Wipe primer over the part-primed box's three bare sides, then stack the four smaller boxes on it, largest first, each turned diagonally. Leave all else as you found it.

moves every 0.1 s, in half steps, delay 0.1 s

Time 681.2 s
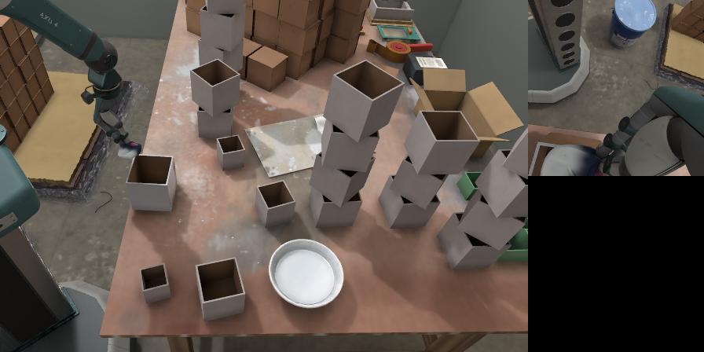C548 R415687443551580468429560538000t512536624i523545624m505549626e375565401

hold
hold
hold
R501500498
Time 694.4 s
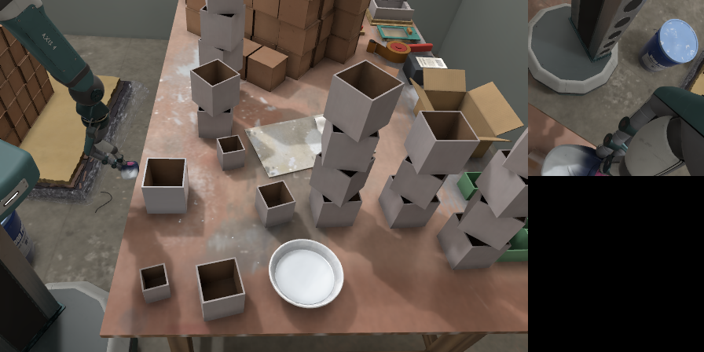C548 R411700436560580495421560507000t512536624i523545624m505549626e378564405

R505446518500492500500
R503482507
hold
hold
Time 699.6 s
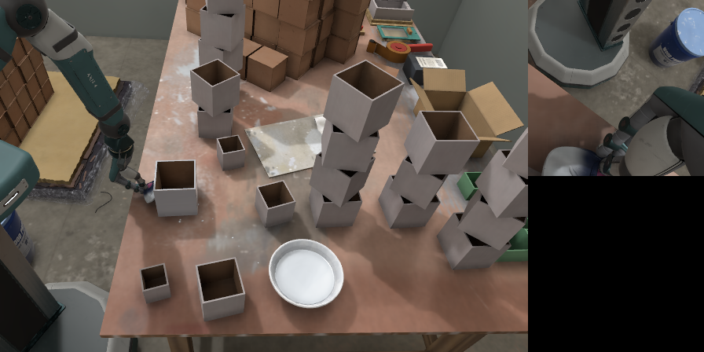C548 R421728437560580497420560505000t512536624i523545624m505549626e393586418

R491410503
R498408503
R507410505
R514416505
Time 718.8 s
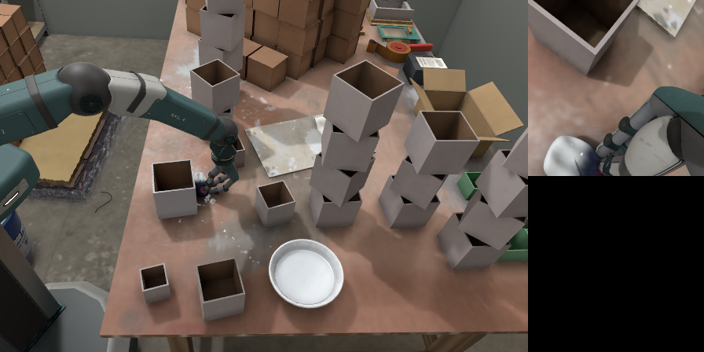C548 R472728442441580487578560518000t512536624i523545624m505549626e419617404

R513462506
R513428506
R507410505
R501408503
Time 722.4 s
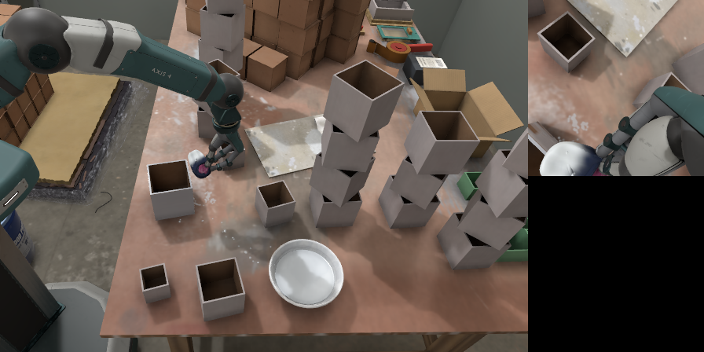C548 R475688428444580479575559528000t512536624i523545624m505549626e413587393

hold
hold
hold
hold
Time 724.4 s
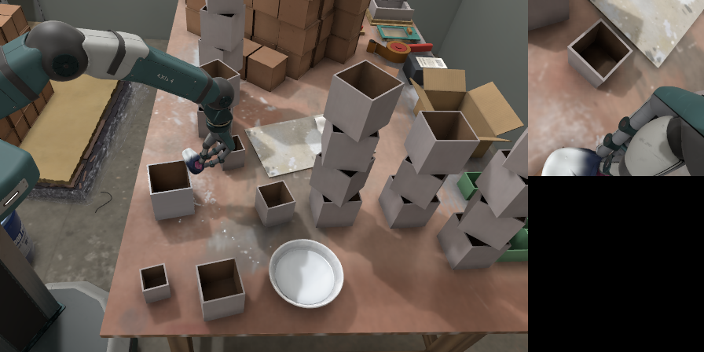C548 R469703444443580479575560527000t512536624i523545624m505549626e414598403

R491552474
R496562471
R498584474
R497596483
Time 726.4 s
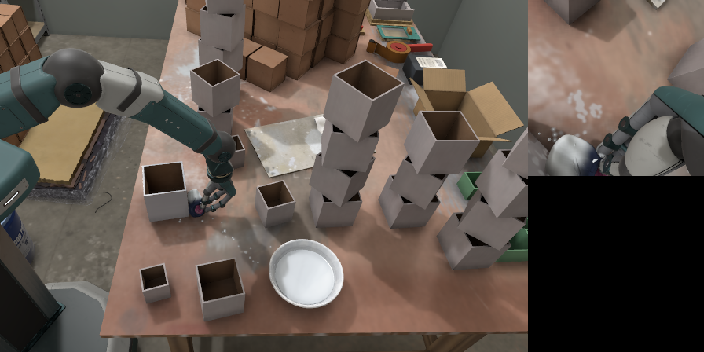C548 R471725421443580479575560527000t512536624i523545624m505549626e421606394

R495512533
R506500519
R509472516
R505444521
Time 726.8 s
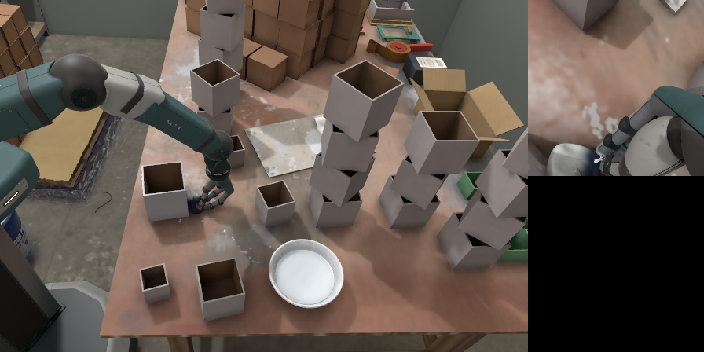C548 R470729427443580479575560527000t512536624i523545624m505549626e421610398

R490432522
R477440516
R475482507
R481530499
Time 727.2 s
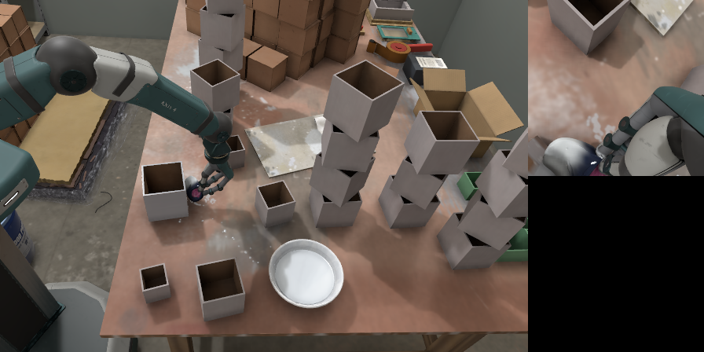C548 R468716431444580480575560527000t512536624i523545624m505549626e417600399

R489556498
R493560500
R488544518
R485526536
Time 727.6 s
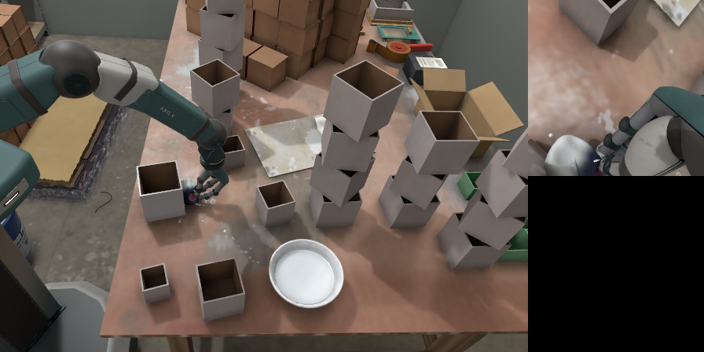C548 R466725431443580479575560527000t512536624i523545624m505549626e418605400

R493512532
R506498516
R512462501
R512422489
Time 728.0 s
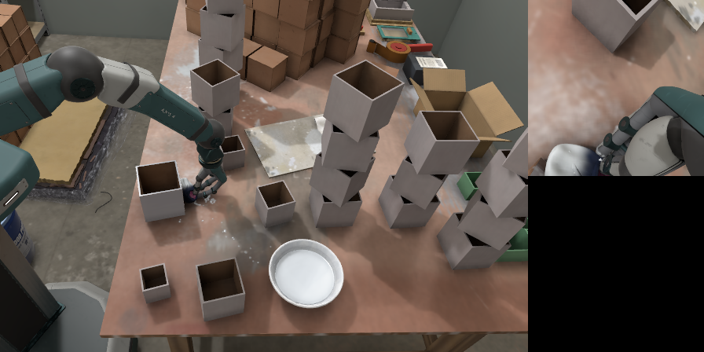C548 R464728437443580479575560527000t512536624i523545624m505549626e418609403

R511404484
R509402480
R509404477500498500500
R505404472499494502500
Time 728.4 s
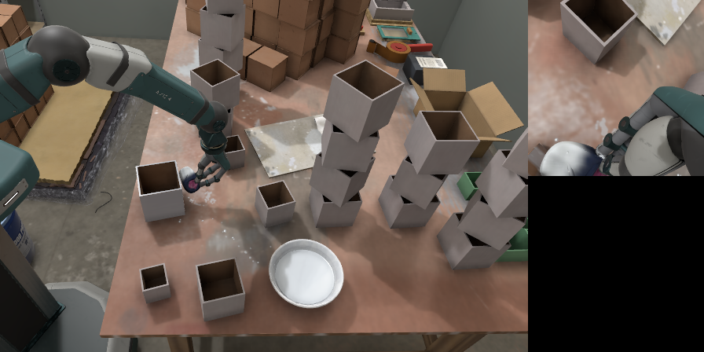C548 R467710434444580480575560527000t512536624i523545624m505549626e415596399

R503406468499492502500
R503414468499492502500
R500446478
hold
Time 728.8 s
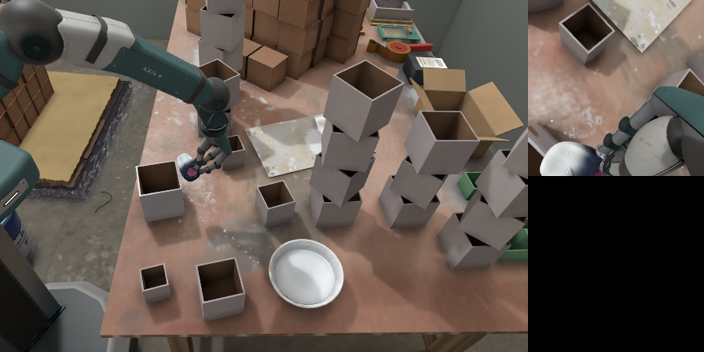C548 R468690428445580477574560531000t512536624i523545624m505549626e410583394

hold
hold
R500500500
hold
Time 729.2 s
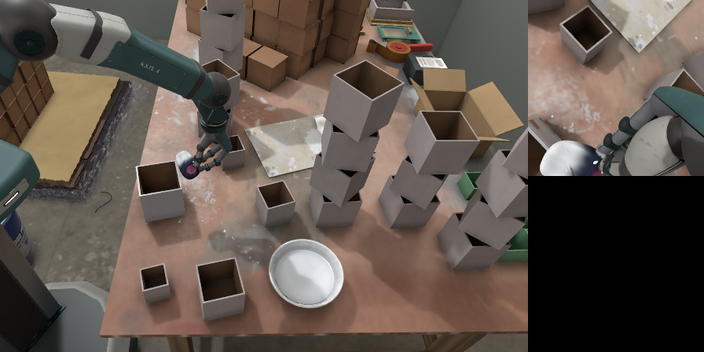C548 R468688427444580476573560531000t512536624i523545624m505549626e410582393

hold
hold
hold
hold
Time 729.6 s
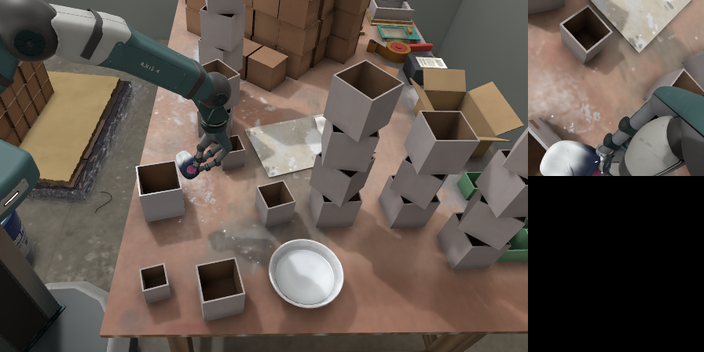C548 R468688427444580476573560531000t512536624i523545624m505549626e410582393

hold
hold
hold
hold
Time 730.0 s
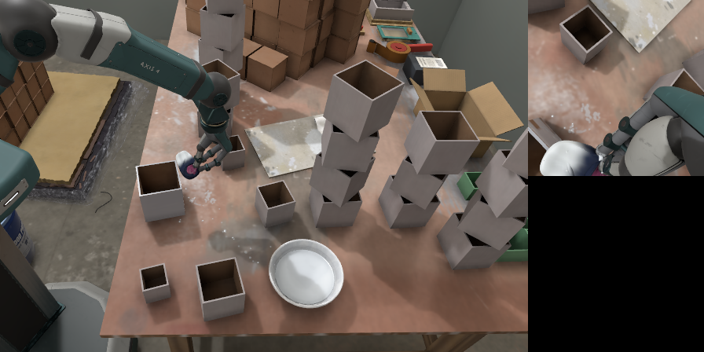C548 R468688427444580476573560531000t512536624i523545624m505549626e410582393

hold
hold
R489532524500510500500
R480564547500522500500
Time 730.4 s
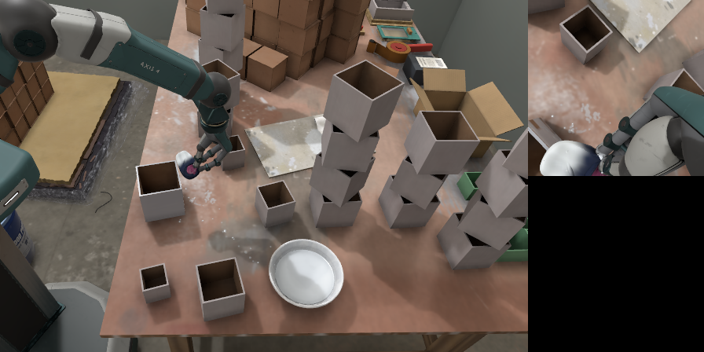C548 R468688427444580476573560531000t512536624i523545624m505549626e410582393

R475578558500526500500
R477574552501524498500
R484552530501514498500
R493530510
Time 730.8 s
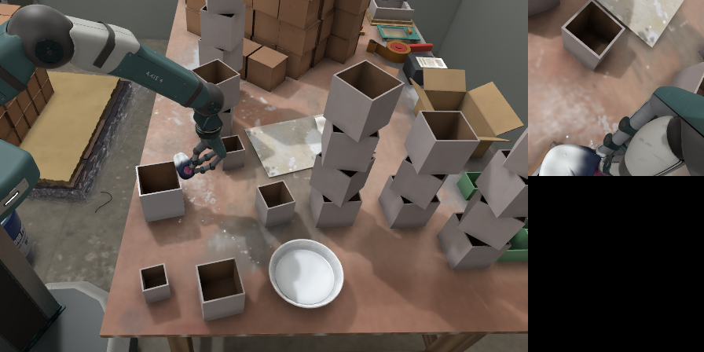C548 R463703438441580486577561518000t512536624i523545624m505549626e411590400

R492528497
R490534490
R489546480
R491558474
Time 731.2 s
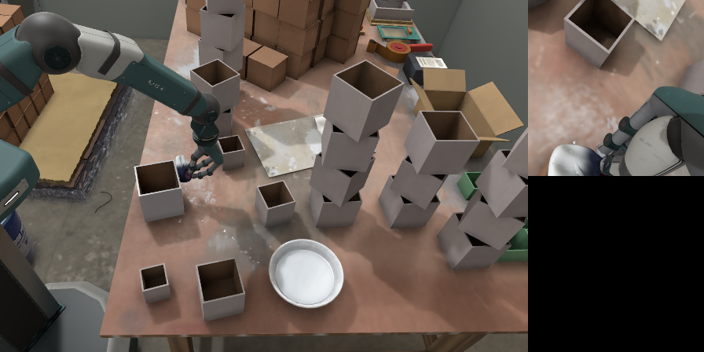C548 R461710438441580487578560517000t512536624i523545624m505549626e412593401

R493572478
R492578490
R489558512
R487532530
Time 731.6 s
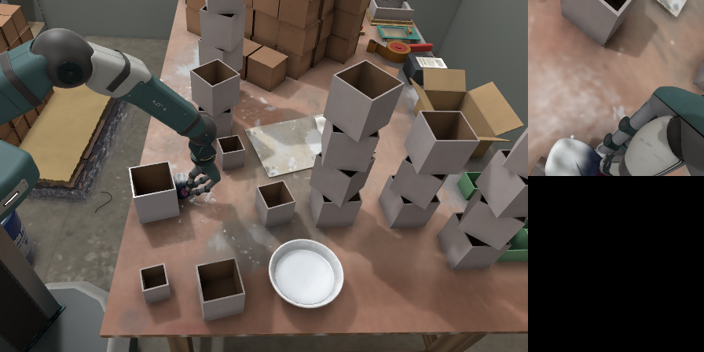C548 R460725434441580487578560517000t512536624i523545624m505549626e416601402

R495512525
R505500513
R513474502
R513448495
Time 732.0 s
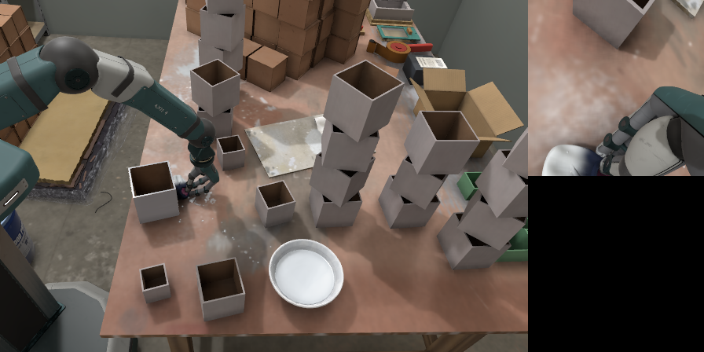C548 R459729439441580487578560517000t512536624i523545624m505549626e416606405

R502432489
R487440484500502500500
R483482486
R487528491
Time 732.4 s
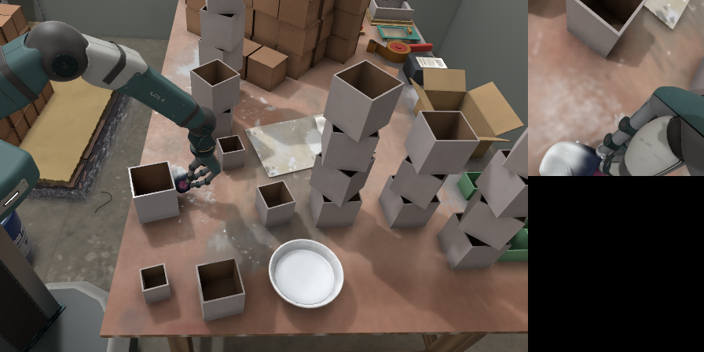C548 R459717437441580488578560517000t512536624i523545624m505549626e413596402

R492554494
R495558497
R490544510
R486526524
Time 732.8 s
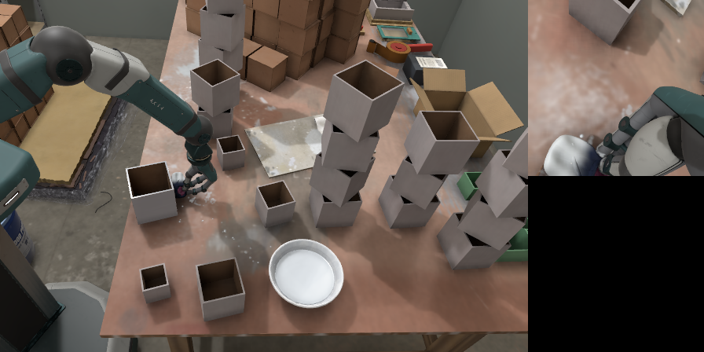C548 R457725436441580488578560516000t512536624i523546624m505549626e415601403

R494512523
R507498512
R517460497
R520422485
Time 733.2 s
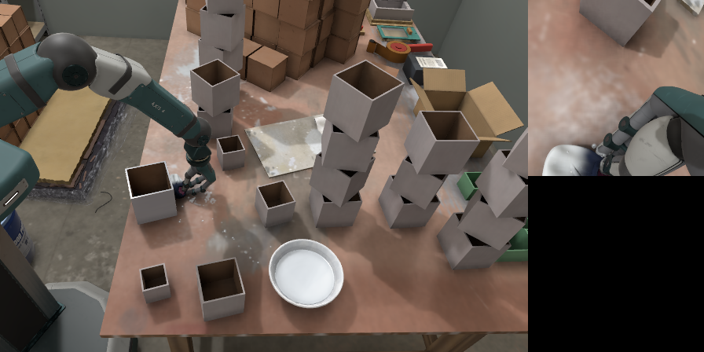C548 R456728440441580488578560516000t512536624i523545624m505549626e415604405

R520402478500498500500
R520400475500496500500
R517404468500494500500
R512406462499490502500
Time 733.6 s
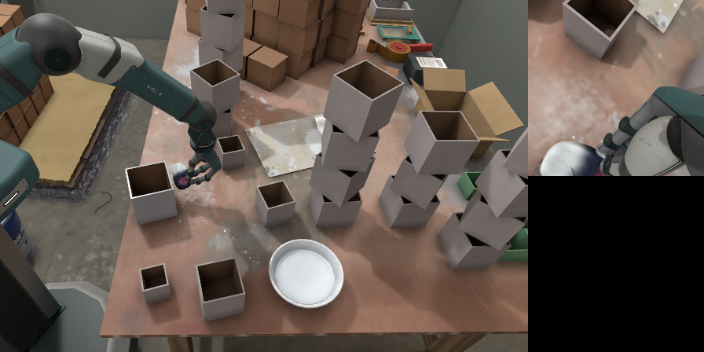C548 R461710436442580487578560517000t512536624i523545624m505549626e412592400

R508408457499486502500
R508414460499486502500
R505446475499490502500
R501482491
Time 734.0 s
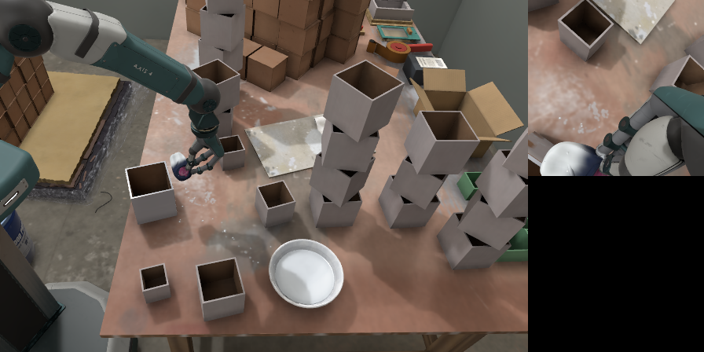C548 R463690427443580482577560524000t512536624i523545624m505549626e408579393

hold
hold
hold
hold
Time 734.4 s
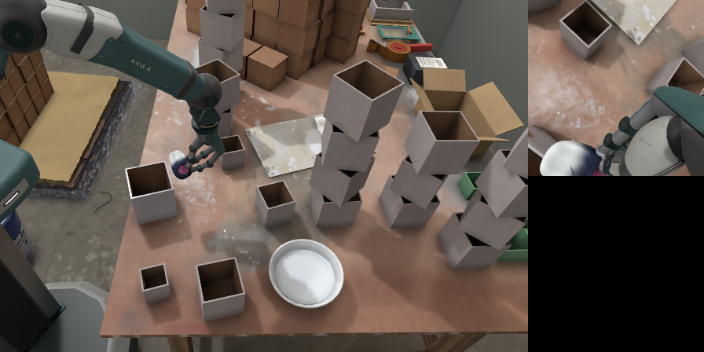C548 R463688426443580481576560525000t512536624i523545624m505549626e407578392

hold
hold
hold
hold
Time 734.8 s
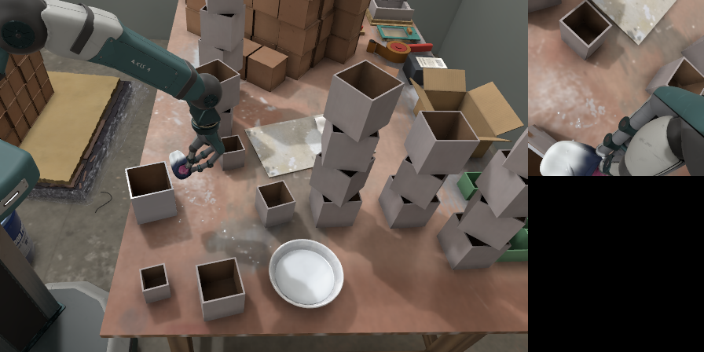C548 R463688426443580481576560525000t512536624i523545624m505549626e407578392

hold
hold
hold
R482500502500474500500
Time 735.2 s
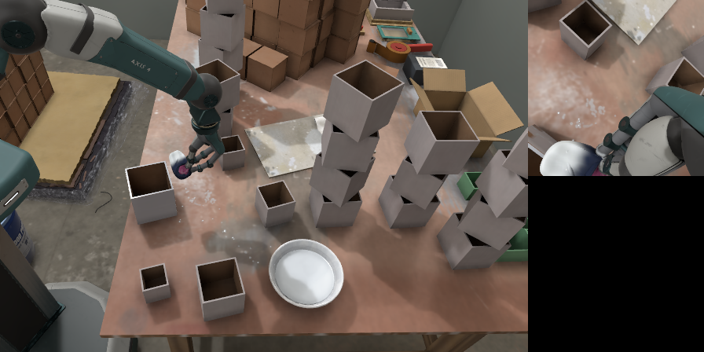C548 R463688426443580481576560525000t512536624i523545624m505549626e407578392

R461500504500446500500
R452500506500436500500
R452498506500436500500
R453500504500436500500
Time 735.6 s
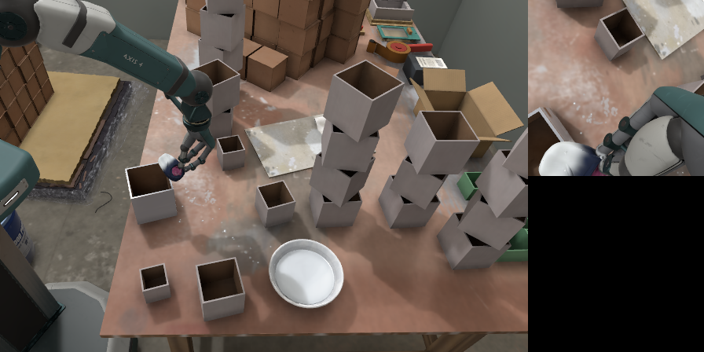C548 R457688426452580464564560548000t512536624i523545624m505549626e404576393

R452500503500436500500
R452500503500436500500
R452498503500436500500
R450500502499436502500
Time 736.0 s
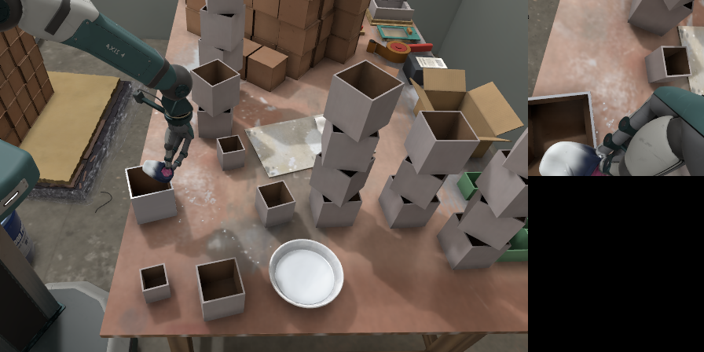C548 R448688426475580446535560572000t512536624i523545624m505549626e398571395

R453500502499436502500
R454500500500436500500
R452500499500436500500
R451498498500438500500
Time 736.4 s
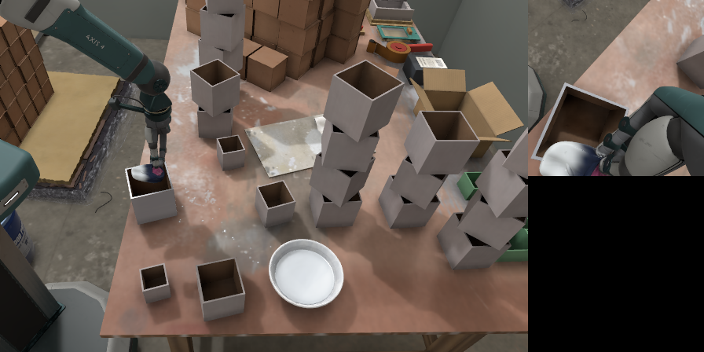C548 R438688426503580440497560580000t512536624i523545624m505549626e392566396

R452498499499438502500
R452500499499436502500
R453500497500436500500
R453500497500436500500
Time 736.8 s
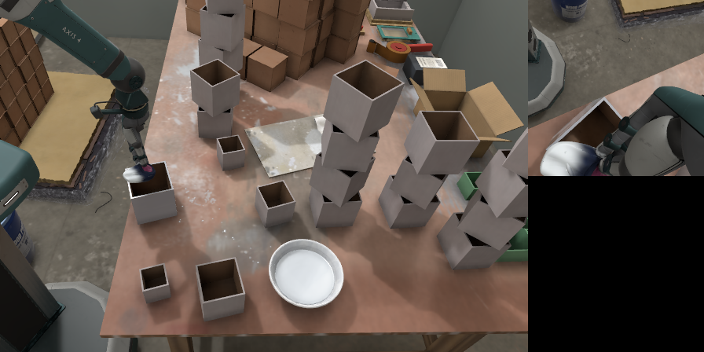C548 R429688426530580448460560569000t512536624i523545624m505549626e385562396

R453500494499436502500
R455500496499436502500
R455500496500436500500
R456500494500436500500
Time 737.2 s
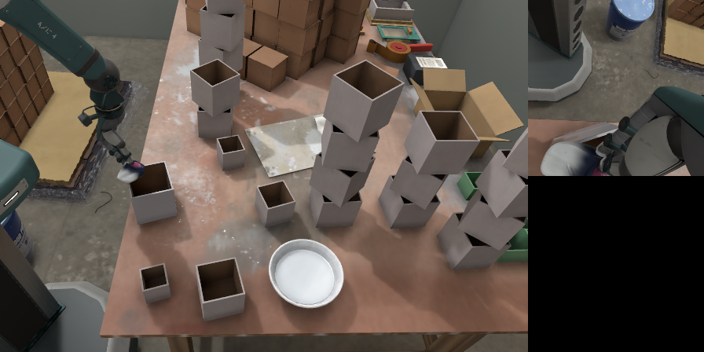C548 R420688426551580468432560542000t512536624i523545624m505549626e378558395

R456500494500436500500
R456500494499436502500
R458498493499438502500
R458500493500438500500
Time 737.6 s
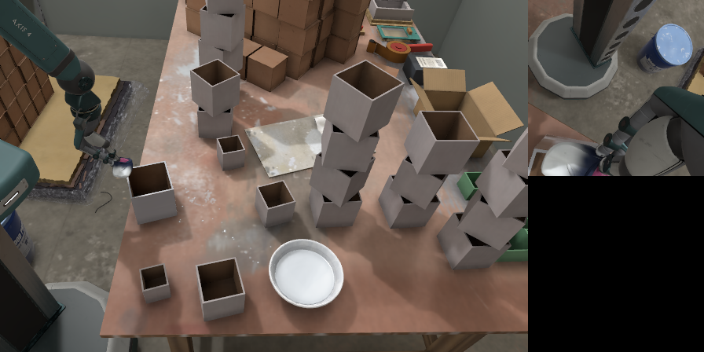C548 R410688426560580496420560506000t512536624i523545624m505549626e372555393

R462500496500440500500
R475500497500462500500
hold
hold
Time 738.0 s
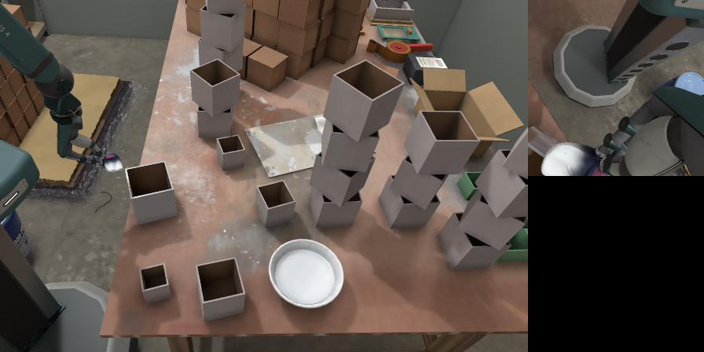C548 R403688426557580519424560475000t512536624i523545624m505549626e367552390

hold
hold
hold
hold
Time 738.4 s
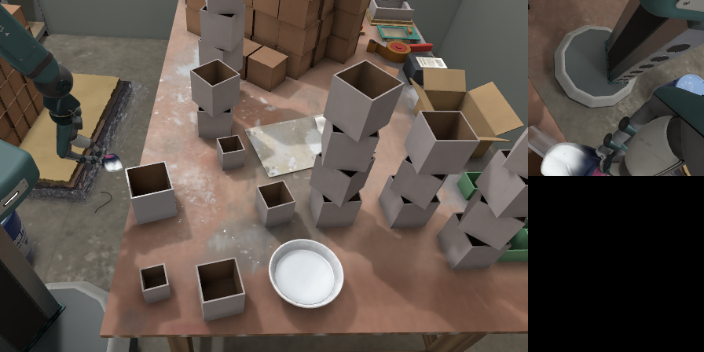C548 R403688426557580519424560474000t512536624i523545624m505549626e367552390

hold
hold
hold
hold
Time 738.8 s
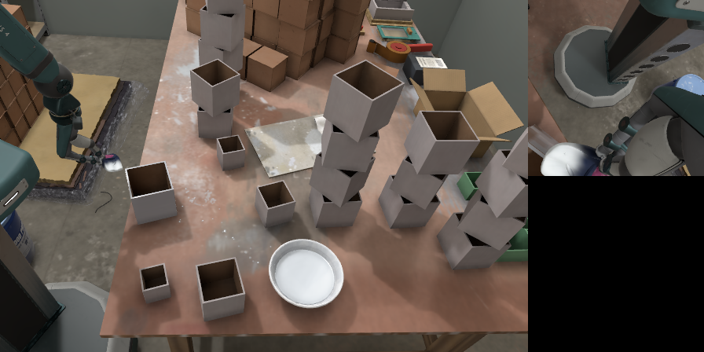C548 R403688426557580519424560475000t512536624i523545624m505549626e367552390

hold
hold
R518516466500498500500
R534534433
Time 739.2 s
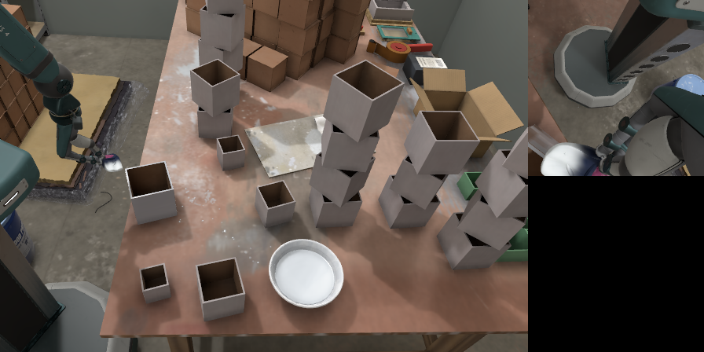C548 R403688426557580519424560475000t512536624i523545624m505549626e367552390

R541540419
R538538427500502500500
R524530454
R510524485
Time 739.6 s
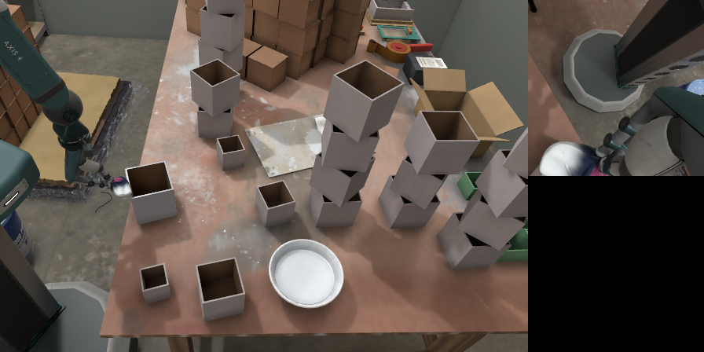C548 R411696411557580519424560474000t512536624i523545624m505549626e376555389

R504534501
R504552505
R505574506
R504592508
